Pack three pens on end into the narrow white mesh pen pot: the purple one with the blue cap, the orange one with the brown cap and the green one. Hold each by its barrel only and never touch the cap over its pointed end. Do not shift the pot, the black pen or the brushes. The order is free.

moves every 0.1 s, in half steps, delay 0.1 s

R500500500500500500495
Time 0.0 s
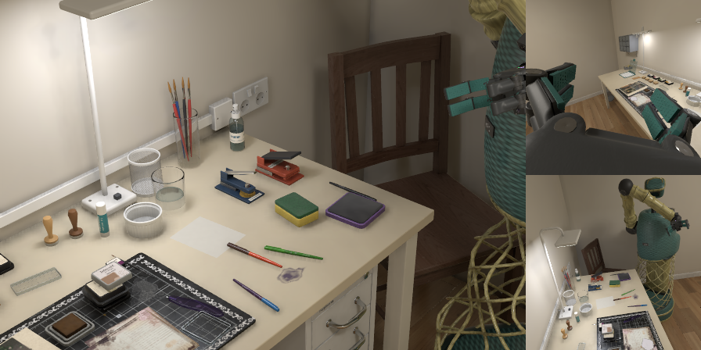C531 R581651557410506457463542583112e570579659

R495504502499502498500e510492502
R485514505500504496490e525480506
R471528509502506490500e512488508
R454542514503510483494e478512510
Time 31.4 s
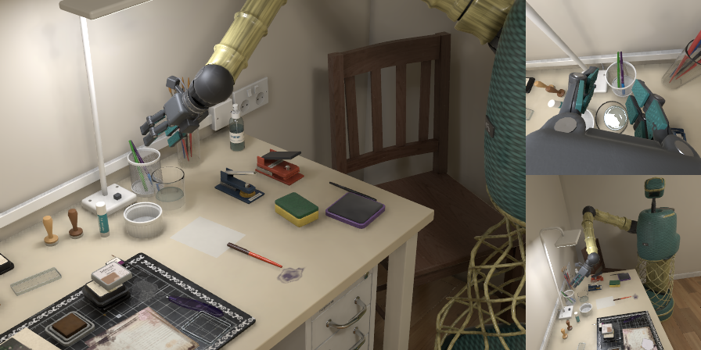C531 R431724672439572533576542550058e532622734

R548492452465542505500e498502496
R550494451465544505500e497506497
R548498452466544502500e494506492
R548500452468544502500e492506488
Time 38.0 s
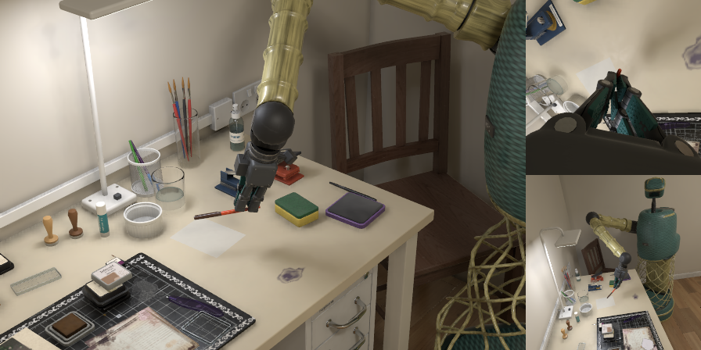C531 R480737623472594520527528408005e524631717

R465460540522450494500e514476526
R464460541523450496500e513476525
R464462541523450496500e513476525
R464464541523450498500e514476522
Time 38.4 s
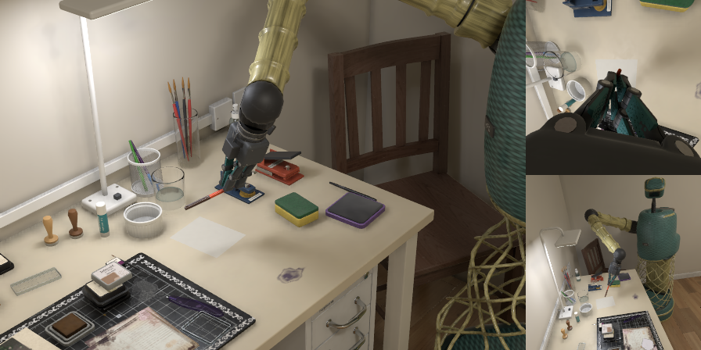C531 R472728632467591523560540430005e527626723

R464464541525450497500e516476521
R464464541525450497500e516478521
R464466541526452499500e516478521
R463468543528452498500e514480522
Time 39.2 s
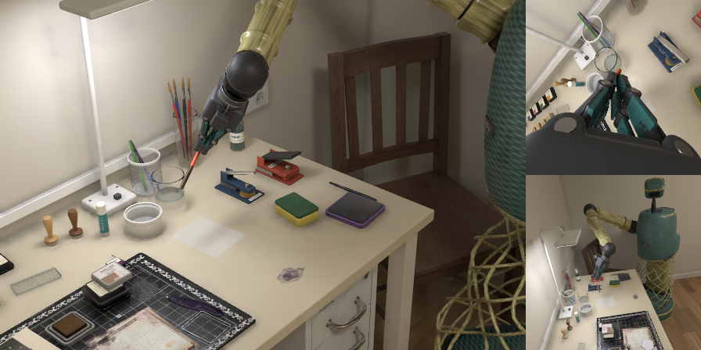C531 R456714651451582530587550506005e534617733

R463476543531456497500e515484518
R461476544534456498500e514484516
R461478544533456496500e514486516
R461480544535458495500e514486516
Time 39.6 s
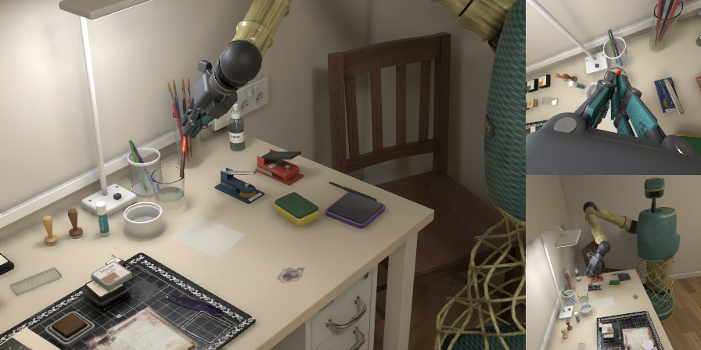C531 R448709661443576531579541546005e537613737

R462482546537458494500
R460484542537460494500
R465486538532464494500
R471490533528470494500e507494510
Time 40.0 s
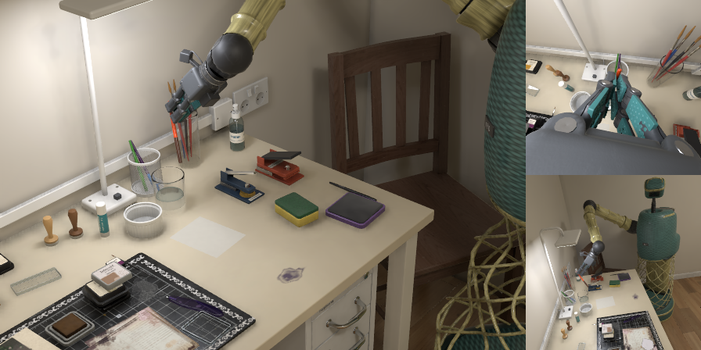C531 R439705671437571533562520576005e540610738

R480492524521478497500
R488496517513486499500
R494496507506494499500
hold
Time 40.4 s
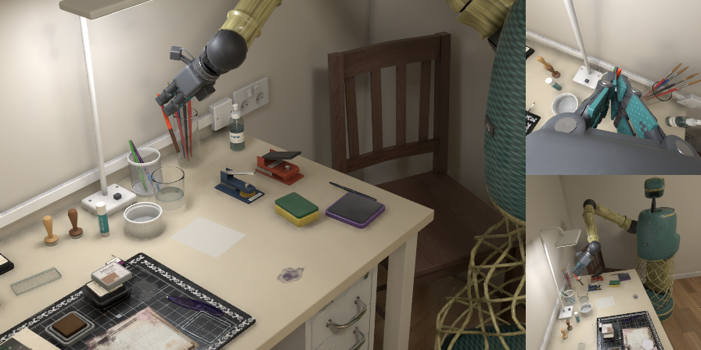C531 R435704676434568533550507586005e541609740

hold
hold
R487502506
R471506513
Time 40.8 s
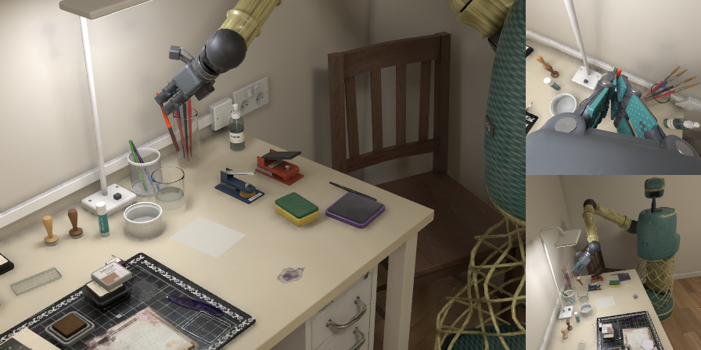C531 R434704677434568533551507586005e541610739

R447510524e486526502
R430514534500498500500e482534504
R425516539e479536503
R428518535e478536499
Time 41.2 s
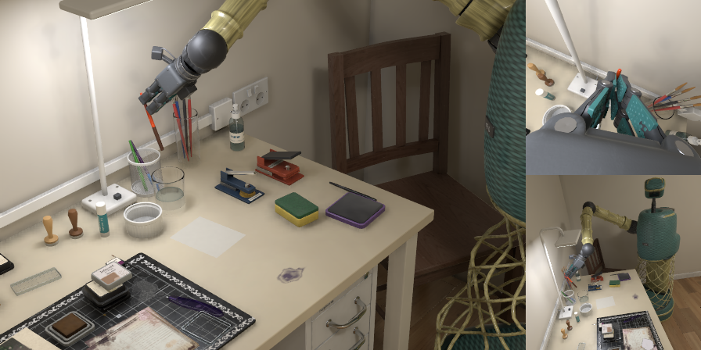C531 R421707684435568533550507586005e537616740

R448530526e479534497
R469544514e481532493
R489558505e481532491
R499568498e481534491
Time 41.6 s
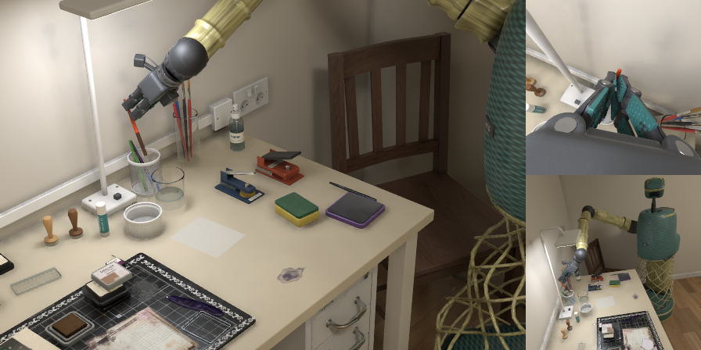C531 R413716688434568533550507586005e532623738

R505576496e480536489
R504576494e480538489
R505566496e482534490
R504550498e488524492
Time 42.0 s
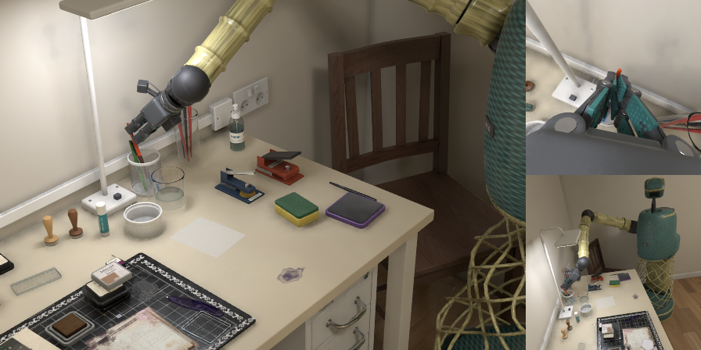C531 R413732687434568533550507586005e528631736

R502530499e491516495
R502516499e495510498
Re497506499
R502500499502500499512
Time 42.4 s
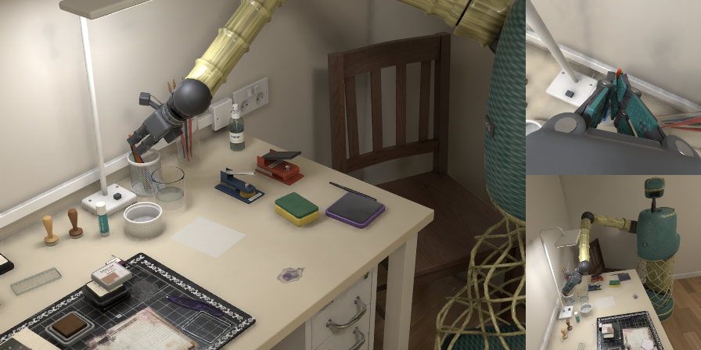C531 R413737687434568533550507586005e527634736

hold
hold
hold
hold
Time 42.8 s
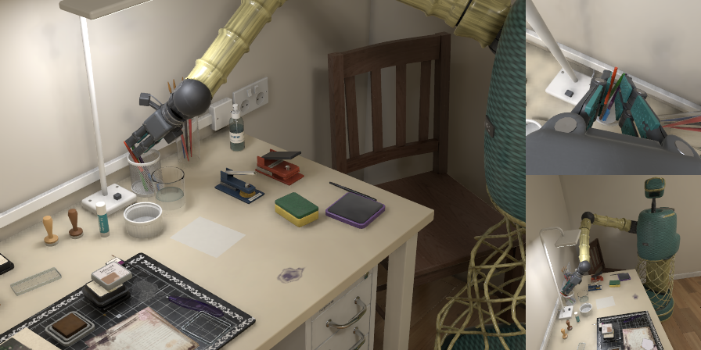C531 R413736687435568533550506586018e527633735

hold
R503492497
R506484495
R513472494
R520460491e514474511
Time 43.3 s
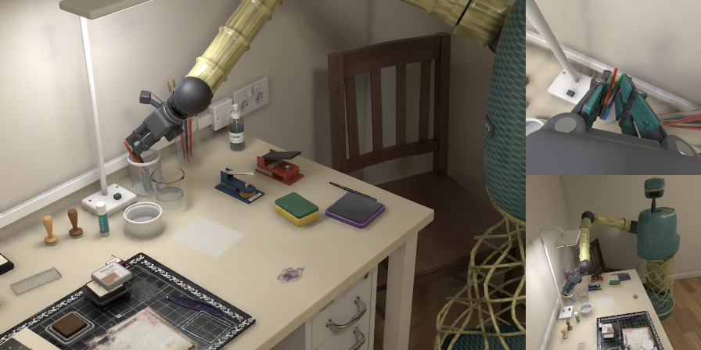C531 R415733686434568533550506586018e528631735

R532448483e519466513
R543442478500500500540e523458512
R557442472500500500540
R568442467500500500540
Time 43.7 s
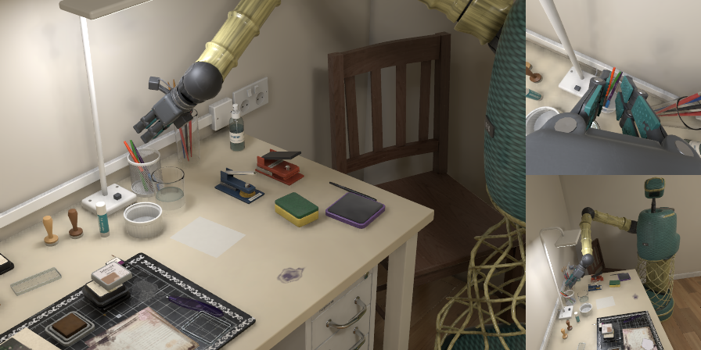C531 R424721681434568533550507587039e533622738

R579448462500500500540e530448504
R583452460500500500540e528454503
R572460465499500498540e524460500
R559468471e520466495
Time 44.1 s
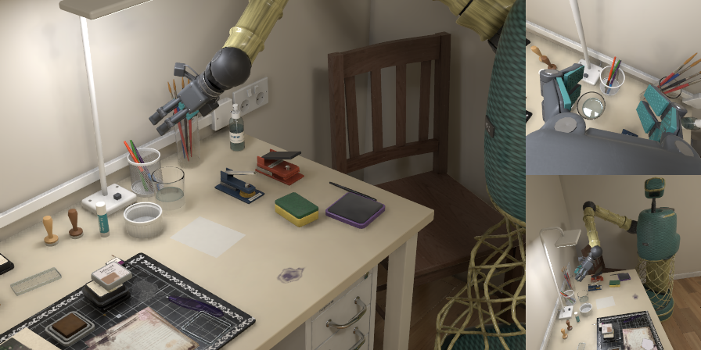C531 R441711673434568532549507587111e539611738

R541478479e513478494
R526486486502502499500e506488495
R513494494e501496497
Re500498500
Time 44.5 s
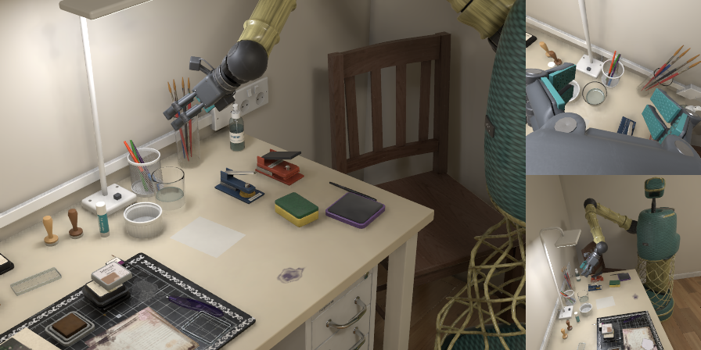C531 R447708670434568533550506586112e541608738

hold
hold
hold
hold
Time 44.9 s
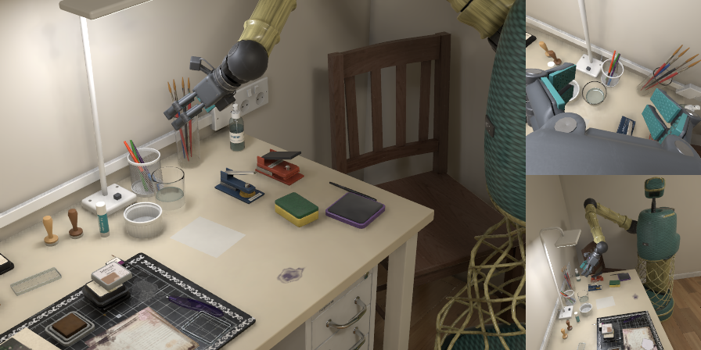C531 R447708670434568533550506586112e541608738

hold
hold
hold
hold
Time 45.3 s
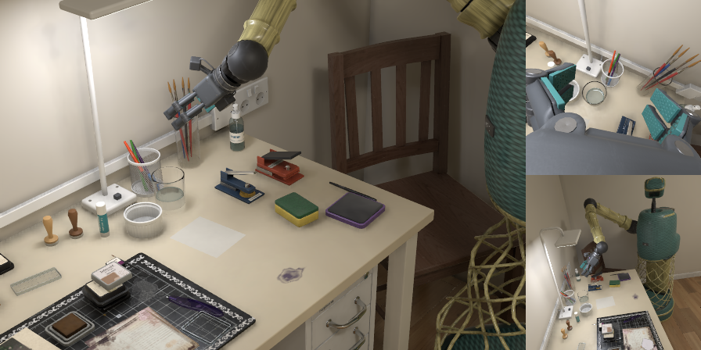C531 R447708670434568533550506586112e541608738

done
